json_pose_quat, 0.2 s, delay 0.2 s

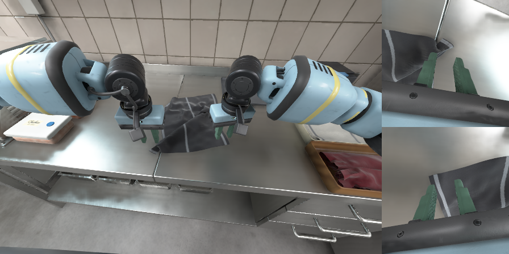R 513 -89 60, 9 3 -100, -25 97 1, 31. L 475 145 70, 8 1 -100, -5 100 1, 29. Base. Head 3 46. Camera 204 4 407, 70 4 -72, 5 -100 0
{"right": {"position": [0.513, -0.089, 0.060], "rotation": [0.046, -0.125, 0.991, 0.010], "gripper": 0.031}, "left": {"position": [0.475, 0.145, 0.070], "rotation": [0.041, -0.023, 0.999, 0.004], "gripper": 0.029}, "base": [0.000, 0.000, 0.000], "head": [0.050, 0.798]}

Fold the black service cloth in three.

{"right": {"position": [0.515, -0.089, 0.058], "rotation": [0.048, -0.128, 0.991, 0.010]}, "left": {"position": [0.479, 0.131, 0.068], "rotation": [0.046, -0.021, 0.999, -0.001]}}
